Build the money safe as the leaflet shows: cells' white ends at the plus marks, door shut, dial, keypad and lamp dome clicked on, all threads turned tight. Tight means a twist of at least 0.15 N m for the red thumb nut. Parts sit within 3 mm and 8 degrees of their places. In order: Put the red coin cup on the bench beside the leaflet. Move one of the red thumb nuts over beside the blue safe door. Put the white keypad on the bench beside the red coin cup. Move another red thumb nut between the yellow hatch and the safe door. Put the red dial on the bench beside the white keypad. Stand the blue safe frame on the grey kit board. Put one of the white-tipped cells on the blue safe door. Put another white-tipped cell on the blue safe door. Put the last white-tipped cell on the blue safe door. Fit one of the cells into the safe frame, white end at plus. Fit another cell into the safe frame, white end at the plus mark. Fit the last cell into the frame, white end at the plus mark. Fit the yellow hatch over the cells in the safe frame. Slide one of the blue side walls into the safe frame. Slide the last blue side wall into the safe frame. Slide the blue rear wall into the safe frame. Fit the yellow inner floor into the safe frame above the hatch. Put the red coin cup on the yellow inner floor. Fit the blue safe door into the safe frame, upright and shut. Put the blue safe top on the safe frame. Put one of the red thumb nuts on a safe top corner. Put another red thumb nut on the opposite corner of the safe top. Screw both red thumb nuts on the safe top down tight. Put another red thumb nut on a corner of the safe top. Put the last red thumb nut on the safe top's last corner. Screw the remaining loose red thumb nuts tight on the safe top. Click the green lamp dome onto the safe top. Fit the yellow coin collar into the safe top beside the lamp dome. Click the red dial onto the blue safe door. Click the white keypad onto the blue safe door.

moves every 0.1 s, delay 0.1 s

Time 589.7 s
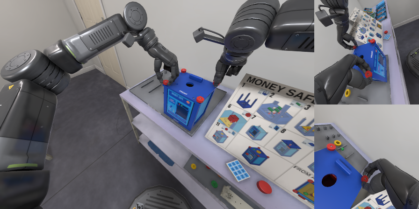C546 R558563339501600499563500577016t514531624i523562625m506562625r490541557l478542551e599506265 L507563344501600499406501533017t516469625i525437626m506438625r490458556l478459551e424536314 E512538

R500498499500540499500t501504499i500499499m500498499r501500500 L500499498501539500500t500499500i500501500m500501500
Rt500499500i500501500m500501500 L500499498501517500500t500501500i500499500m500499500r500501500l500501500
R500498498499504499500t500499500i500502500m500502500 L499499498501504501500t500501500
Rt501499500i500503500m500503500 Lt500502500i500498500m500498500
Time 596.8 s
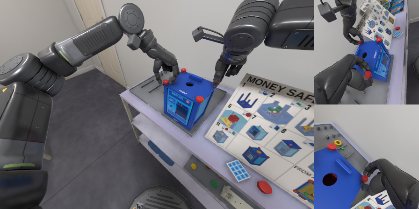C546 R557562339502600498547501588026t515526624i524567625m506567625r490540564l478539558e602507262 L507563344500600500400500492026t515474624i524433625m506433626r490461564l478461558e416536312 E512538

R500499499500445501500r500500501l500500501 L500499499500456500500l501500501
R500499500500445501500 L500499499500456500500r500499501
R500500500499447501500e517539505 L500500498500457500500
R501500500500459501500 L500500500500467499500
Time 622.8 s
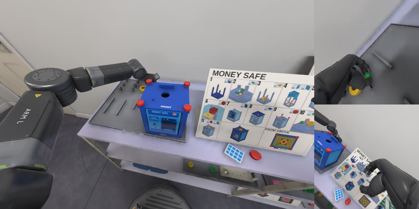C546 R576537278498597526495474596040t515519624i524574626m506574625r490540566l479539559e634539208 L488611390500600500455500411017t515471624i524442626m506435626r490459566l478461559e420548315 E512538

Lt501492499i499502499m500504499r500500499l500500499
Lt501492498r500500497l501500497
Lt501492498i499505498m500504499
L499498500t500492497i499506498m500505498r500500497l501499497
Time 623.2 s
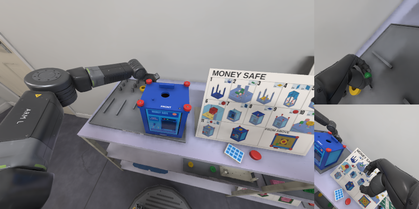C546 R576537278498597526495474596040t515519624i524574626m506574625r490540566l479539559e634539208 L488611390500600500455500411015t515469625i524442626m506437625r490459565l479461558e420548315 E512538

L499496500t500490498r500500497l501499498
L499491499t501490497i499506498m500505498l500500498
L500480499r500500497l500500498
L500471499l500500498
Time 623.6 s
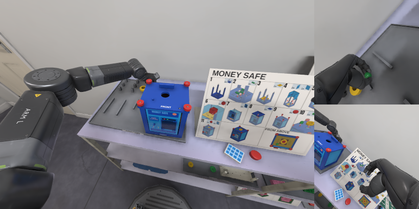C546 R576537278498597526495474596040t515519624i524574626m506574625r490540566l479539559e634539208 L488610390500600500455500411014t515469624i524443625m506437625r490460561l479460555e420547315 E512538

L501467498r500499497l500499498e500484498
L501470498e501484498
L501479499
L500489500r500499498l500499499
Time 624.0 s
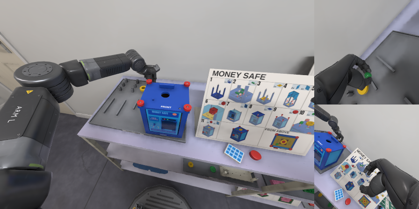C546 R576537279498597526495474596040t515519624i524574626m506574625r490540566l479539559e634540208 L489599390500600500455500411014t515469624i524443625m506437625r490459558l479460553e420542315 E512538

L500495500
hold
hold
hold
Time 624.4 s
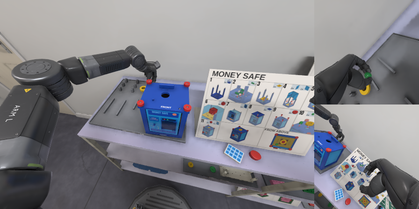C546 R576537279498597526495474596040t515519624i524574626m506574625r490540566l479539559e634540208 L489597390500600500455500411014t515469624i524443625m506437625r490458556l478459551e421541315 E512538

L505479487500505498500
L511459476499511496500
L515446468499515495500
L515448466499516495500t501488497i499506498m500506498r499499499l500499499e488484492
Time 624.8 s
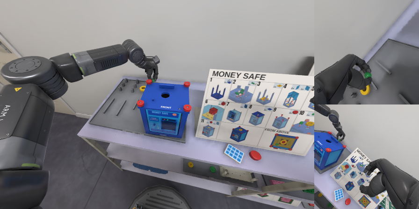C546 R576537279498597526495474596040t515519624i524574626m506574625r490540566l479539559e634540208 L492587384503600499447501415014t515469624i524443625m506437625r490458556l478459551e418539313 E512538

L514450463499517495500t501486496i499507497m500507497e490484493
L513451460499519496500e490485492
L511454456499520497500t501486496i498507498e489489492
L508457453499521497500i498506498e488490492
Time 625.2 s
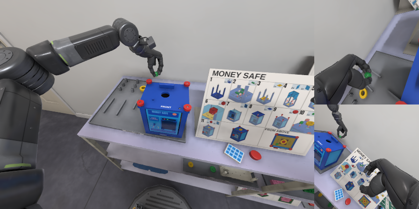C546 R576537279498597526495474596040t515519624i524574626m506574625r490540566l479539559e634540208 L498568370508600497429504430013t515469624i524444625m507437625r489457555l478458551e413533310 E512538

L505463449500522498500e488493492
L503467447501523499500e488494492
L499474442501525500500e485497491
L496479439502526501500e485498491
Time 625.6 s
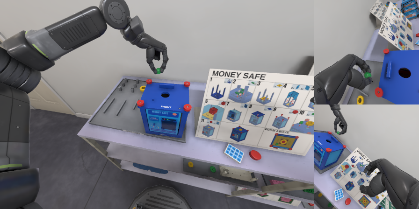C546 R576537279498597526495474596040t515519624i524574626m506574625r490540566l479539559e634540208 L500554350509599496411506454013t514469624i524444625m507437625r489457555l478458551e409529307 E512538

L491488438502526502500e484501491
L489497439502526503500e484505492
L488507447502523503500e485507493
L489514458502519503500e486509494
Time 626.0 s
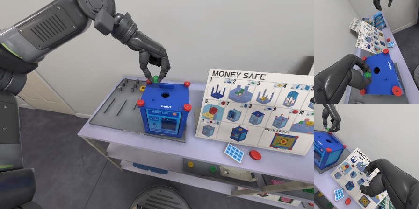C546 R576537279498597526495474596040t515519624i524574626m506574625r490540566l479539559e634539208 L497551327505600497401504487013t514469624i524444625m507437625r489457555l478458551e403529304 E512538

L493518475501512502500e491510498
L497519489e495509499
L499513498t503485496
L500508500t503490498i499504499m499505498
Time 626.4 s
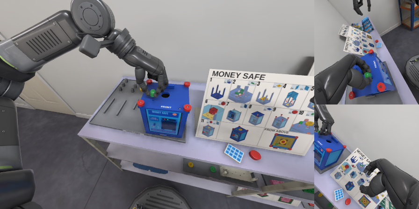C546 R576537279498597526495474596040t515519624i524574626m506574625r490540566l479539559e634540208 L495558318502600498400502501013t514469624i524444625m507437625r489457555l478458551e399533302 E512538

hold
Lt502490497
L499499499t501490497
hold
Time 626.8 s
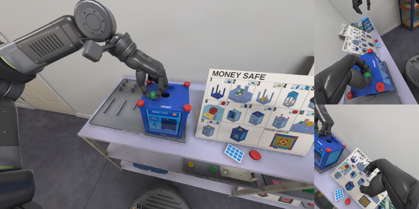C546 R576537279498597526495474596040t515519624i524574626m506574625r490540566l479539559e634540208 L495559319502600498400502501013t516469624i524443626m506437625r489457555l478458551e399533302 E512538

hold
L499500500
L498501499501500500500
L498501499
L498501499502499500500
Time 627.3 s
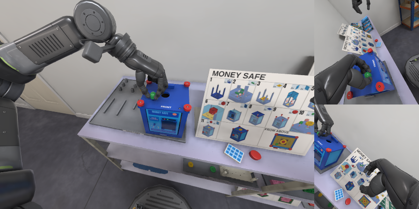C546 R576537279498597526495474596040t515519624i524574626m506574625r490540566l479539559e634540208 L495559318502600499400502501013t516469624i524443626m506437625r489457555l478458551e398534302 E512538

hold
hold
Lt500490497
hold
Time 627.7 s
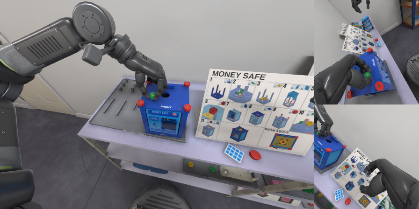C546 R576537279498597526495474596040t515519624i524574626m506574625r490540566l479539559e634540208 L494560318502600500400502500013t516469624i524443626m506437625r489457555l478458551e398534302 E512538

hold
hold
hold
L499500499500501501500
L499502500
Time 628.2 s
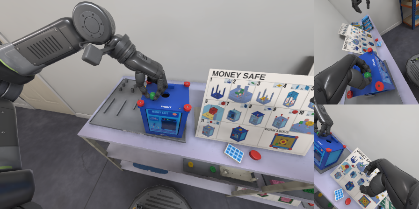C546 R576537279498597526495474596040t515519624i524574626m506574625r490540566l479539559e634540208 L494560318502600500400502500013t515469624i524443626m506437625r489457555l478458551e398534302 E512538

L499502500
L499502500
L500502499
hold
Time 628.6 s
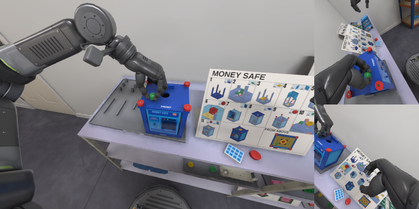C546 R576537279498597526495474596040t515519624i524574626m506574625r490540566l479539559e634540208 L494561319501600500400501501013t515469624i524443626m506437625r489457555l478458551e398534302 E512538

hold
L499500500
hold
L498500499
L499500499
L499501499
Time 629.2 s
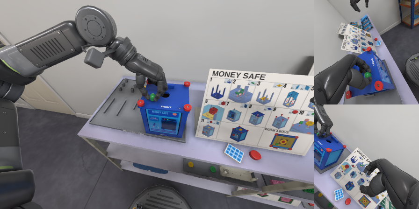C546 R576537279498597526495474596040t515519624i524574626m506574625r490540566l479539559e634540208 L494561318501600500400501501013t515469624i524443626m506437625r489457555l478458551e398534302 E512538

L500502500
L500503500
hold
L499500499
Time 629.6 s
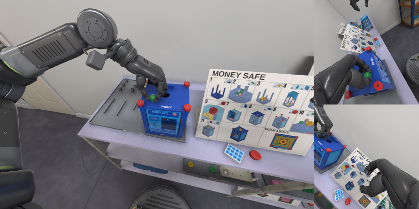C546 R576537279498597526495474596040t515519624i524574626m506574625r490540566l479539559e634540208 L495562319501600500400501501013t515469624i524443626m506437625r489457555l478458551e398535302 E512538

hold
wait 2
Lt500490497
L499500499t500493498i499504499m500504499
Lt500497500i500501500m500501500
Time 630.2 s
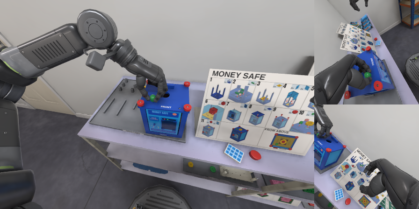C546 R576537279498597526495474596040t515519624i524574626m506574625r490540566l479539559e634540208 L494562318501600500400501501013t515469624i524444626m506437625r489457555l478458551e398535302 E512538

Lt501500500i500499500m500499500
Lt501501500i500498500
Lt501502500i500498500m500498500
Lt500502500i500497500m500498500
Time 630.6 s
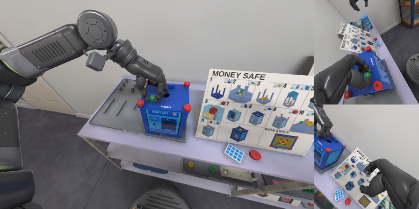C546 R576537279498597526495474596040t515519624i524574626m506574625r490540566l479539559e634540208 L494563318501600500400501501016t515470625i524442626m506436625r489457555l478458551e398535302 E512538

Lt500505500i500493500m500494500r500501502l500501501
Lt500504500i500491500m500496500l501503503
Lt500502500m500498500r500500505l501503504
Lr500501504l500500504
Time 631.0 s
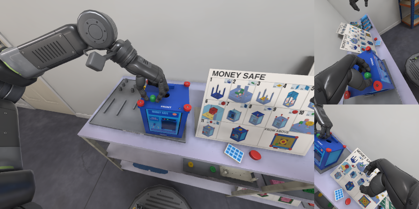C546 R576537279498597526495474596040t515519624i524574626m506574625r490540566l479539559e634540208 L494563318501600500400501501026t515474625i524436626m506431625r490458557l478459552e398535302 E512538

L499498499r500501507l501500503
L499491500
L499485500t500497500i500503500m500503500r500501504l501501504
L499485501t501495499i500504499m500502499
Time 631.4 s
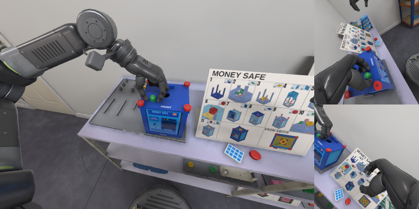C546 R576537279498597526495474596040t515519624i524574626m506574625r490540566l479539559e634540208 L494562318501600500400501501028t515475625i524432626m506431625r490459564l479460556e398535302 E512538

L498489502t501491498i499506499m500504499r500500499l500500501
L498493502t500500499i500501500m500501500r500500501l500500501
L498495502t500498500i500502500m500502500r501500500
Lt499502501i500499500r500500501
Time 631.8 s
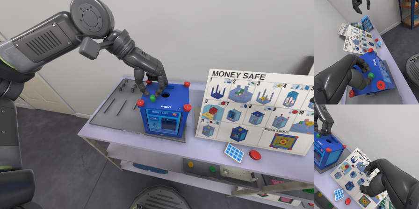C546 R576537279498597526495474596040t515519624i524574626m506574625r490540566l479539559e634540208 L494557319501600500400501501017t516468623i523437625m506435625r490460565l478461559e398533302 E512538

Li500502500
Lt500494499i499504499m500504499r500500498l501500498
Lt500499500i500501500m501500500r500500501l501500500
L499498500t500501500i500498500m501500500r500500501
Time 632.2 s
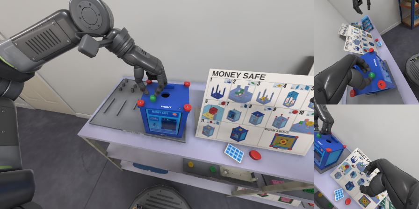C546 R576537279498597526495474596040t515519624i524574626m506574625r490540566l479539559e634540208 L494557319501600500400501501014t515467624i523439625m506437624r490460565l479461559e399533302 E512538

Lt500503501m500499501r500500501l500500501
hold
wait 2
L499501499t500497500i500502500m500503500
L499502499t500494499m500502499
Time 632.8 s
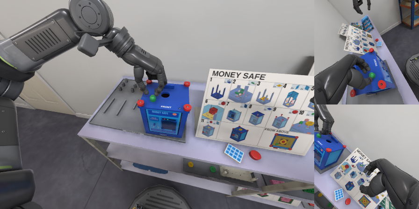C546 R576537279498597526495474596040t515519624i524574626m506574625r490540566l479539559e634540208 L494556320501600500400501501018t515470624i523436625m506436625r490460566l479461560e399533302 E512538

L499503499t502482494i499508498m500508497r500500498l500500498
L499502500t500496500i500504500m500504500r500499500l501500500
L499503500i501503500r500500501l500500501
L499503499t499505503i501501501m500502502r500500501l500500501
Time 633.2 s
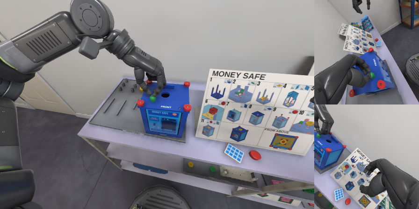C546 R576537279498597526495474596040t515519624i524574626m506574625r490540566l479539559e634540208 L494558320501600500400501501000t516457621i523442624m506443624r490460565l479461559e398533302 E512538

L500506499t500499501i500503501m500504501
L500507499t500496500i500504500m500505500
L499509499499500500500t500495500i500505500m500505500e498501499
L498512499t500495499i499503499m500502500
